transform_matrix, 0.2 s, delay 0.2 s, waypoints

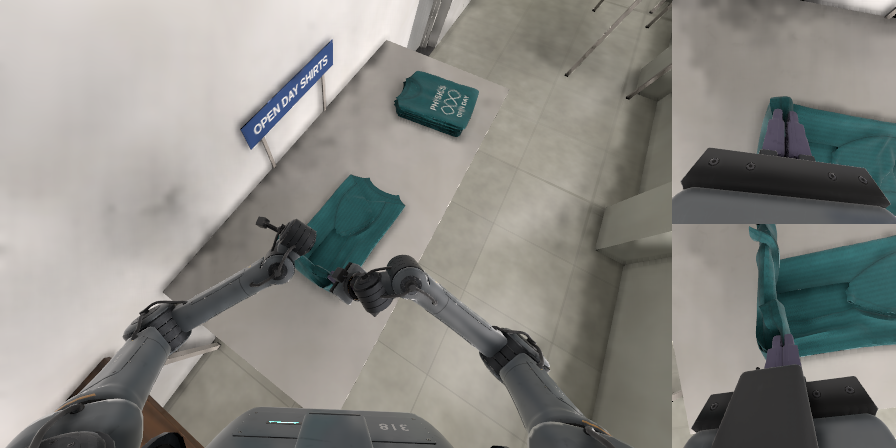R 318 11 972, 26 42 -87, 83 -55 -2, 4. L 425 169 974, 22 35 -91, 83 -56 -2, 8. Base. Head 2 69. Camera 215 2 1679, 36 1 -93, 3 -100 0
right matrix: 0.486 0.833 0.264 0.318 0.718 -0.553 0.423 0.011 0.499 -0.016 -0.867 0.972; gripper: 0.004
left matrix: 0.515 0.828 0.223 0.425 0.748 -0.561 0.354 0.169 0.418 -0.016 -0.908 0.974; gripper: 0.008
base: 0.000 0.000 0.000
head: 0.032 1.200

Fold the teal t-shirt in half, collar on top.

right matrix: 0.489 0.830 0.269 0.319 0.716 -0.558 0.421 0.010 0.499 -0.013 -0.866 0.972; gripper: 0.006
left matrix: 0.514 0.828 0.225 0.426 0.745 -0.560 0.363 0.169 0.426 -0.019 -0.904 0.975; gripper: 0.007
base: 0.099 -0.067 0.000
